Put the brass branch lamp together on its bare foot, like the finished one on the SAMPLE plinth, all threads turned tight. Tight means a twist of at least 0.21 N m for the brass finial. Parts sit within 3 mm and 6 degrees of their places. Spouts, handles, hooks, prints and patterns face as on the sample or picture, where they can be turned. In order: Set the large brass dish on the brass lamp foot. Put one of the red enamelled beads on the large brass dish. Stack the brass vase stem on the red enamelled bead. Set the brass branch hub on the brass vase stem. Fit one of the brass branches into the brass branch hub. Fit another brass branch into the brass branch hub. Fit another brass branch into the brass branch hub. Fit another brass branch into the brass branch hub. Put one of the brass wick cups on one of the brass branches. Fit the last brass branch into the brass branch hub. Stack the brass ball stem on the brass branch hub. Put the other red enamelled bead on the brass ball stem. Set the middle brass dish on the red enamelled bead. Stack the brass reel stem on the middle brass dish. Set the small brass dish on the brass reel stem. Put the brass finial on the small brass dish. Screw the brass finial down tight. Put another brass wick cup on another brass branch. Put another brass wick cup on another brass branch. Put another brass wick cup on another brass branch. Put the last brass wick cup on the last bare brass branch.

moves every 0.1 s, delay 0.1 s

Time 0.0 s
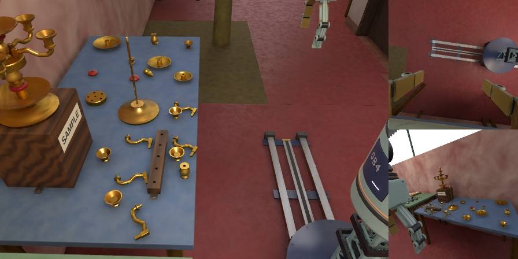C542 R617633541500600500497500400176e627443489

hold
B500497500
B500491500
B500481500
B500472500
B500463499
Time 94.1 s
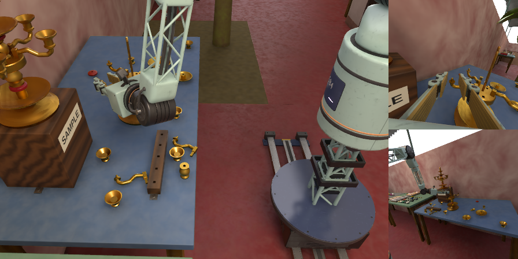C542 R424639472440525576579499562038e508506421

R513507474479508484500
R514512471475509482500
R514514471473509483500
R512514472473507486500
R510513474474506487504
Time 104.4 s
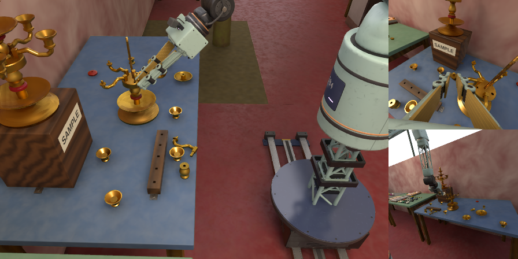C542 R457637469428564472465501593021e522464491

R498505505
R499507501
R500509500
R500509500
R501508500
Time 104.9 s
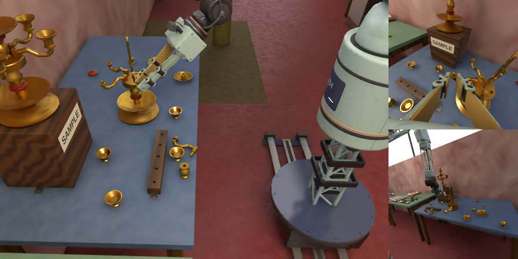C542 R457641471428564473465500593021e520468493

R500508500
R500507500
R500506500
hold
hold
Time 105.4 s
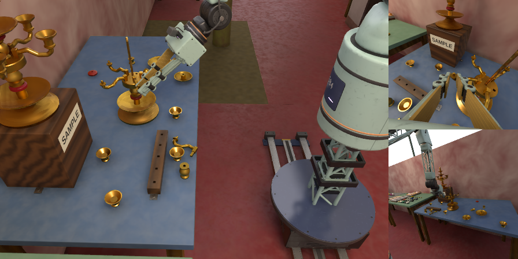C542 R457645471428564473465500594021e517472494

hold
R500500500500500500517
hold
hold
hold
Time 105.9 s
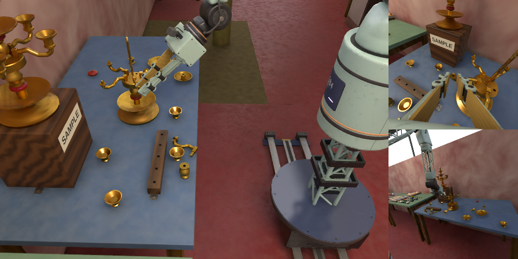C542 R457645471428564473465500594030e517472494

hold
hold
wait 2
R505496502
R509492503
R512490503500498499500
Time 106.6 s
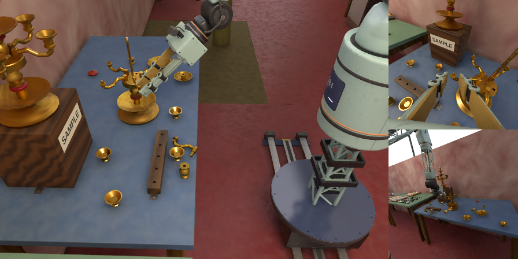C542 R458643472428564473465500594038e517471494

R513491502500494498500
R516493497501487496500
R519496491503479495500
R519500488504475494500
R517501487505474494500
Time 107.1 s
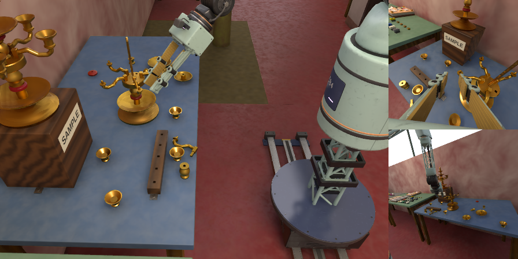C542 R467640469440569461444499583038e524464500

R516503486506473494503
R515506485507472495500
R514507484508472496511
R514509483509471497500
R512511482510470498509
